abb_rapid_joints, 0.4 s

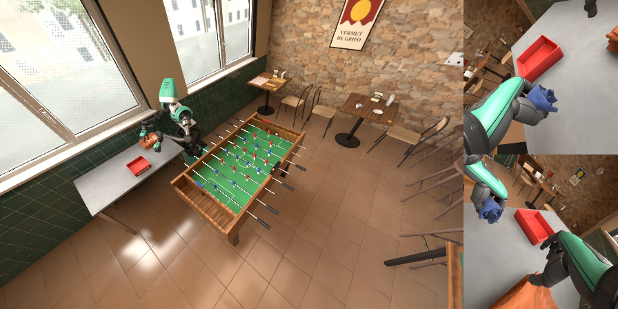R joints 42 31 -40 110 42 -66 10, 529 -34 154, 17 13 -98, 75 63 21, 41, tips 15 8 125, 15 85 126, 6 44 75, -10 40 66, -21 39 59. L joints 35 48 -44 122 23 -81 57, 483 171 91, 3 0 -100, -100 -7 -3, 12, tips 15 -32 124, 21 -58 126, 4 -59 125, -13 -53 122, -28 -54 110. Torso joints 260. Base. Camera 635 1816 1436, -41 -53 -74, -74 67 -6
T_ROB_R: MoveAbsJ [42.5,31.1,-39.8,110.4,41.9,-66.0,9.8], vmax, fine, tool0;
T_ROB_R: g_MoveTo 41.4;
T_ROB_R: Set_thumb [14.8,7.8,124.6];
T_ROB_R: Set_index [15.3,84.8,125.5];
T_ROB_R: Set_middle [6.2,43.5,74.6];
T_ROB_R: Set_ring [-10.0,40.2,65.9];
T_ROB_R: Set_little [-21.4,39.1,59.3];
T_ROB_L: MoveAbsJ [35.3,48.2,-44.1,122.1,23.0,-81.5,56.9], vmax, fine, tool0;
T_ROB_L: g_MoveTo 11.6;
T_ROB_L: Set_thumb [15.3,-32.2,124.5];
T_ROB_L: Set_index [21.3,-58.5,125.8];
T_ROB_L: Set_middle [4.5,-59.0,125.0];
T_ROB_L: Set_ring [-12.5,-53.3,122.2];
T_ROB_L: Set_little [-27.6,-54.0,109.5];
Set_torso [259.6];
Set_base [0.0,0.0,0.0];

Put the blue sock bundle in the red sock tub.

T_ROB_R: MoveAbsJ [42.4,31.1,-39.8,110.3,41.9,-65.9,9.8], vmax, fine, tool0;
T_ROB_R: Set_thumb [14.9,7.7,124.6];
T_ROB_R: Set_index [15.4,85.0,125.5];
T_ROB_R: Set_little [-20.7,39.2,59.0];
T_ROB_L: MoveAbsJ [41.5,43.6,-43.9,113.7,24.4,-80.0,52.4], vmax, fine, tool0;
T_ROB_L: g_MoveTo 7.8;
T_ROB_L: Set_thumb [15.3,-33.7,124.7];
T_ROB_L: Set_index [21.1,-56.2,125.8];
T_ROB_L: Set_middle [4.5,-58.3,124.7];
T_ROB_L: Set_ring [-12.5,-52.6,122.0];
T_ROB_L: Set_little [-27.6,-53.9,109.5];
Set_base [-0.2,0.1,0.0];
